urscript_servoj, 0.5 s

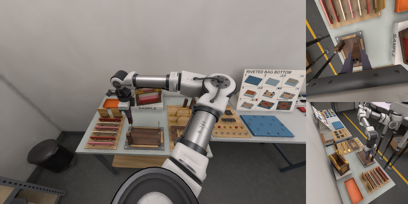R joints 39 106 -89 118 -76 83 -12, 636 155 191, 0 0 -100, 100 0 0, 21. Torso joints 675. Base. Camera 252 3 664, 72 3 -70, 4 -100 0
servoj([0.6771, 1.8434, -1.5578, 2.0617, -1.3206, 1.4554, -0.2035])
rq_move(206)
set_torso([0.675])
set_base([0.000, 0.000, 0.0000])

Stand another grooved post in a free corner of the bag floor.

servoj([0.6559, 1.7480, -1.7068, 2.0837, -1.4818, 1.3644, -0.1671])
rq_move(254)
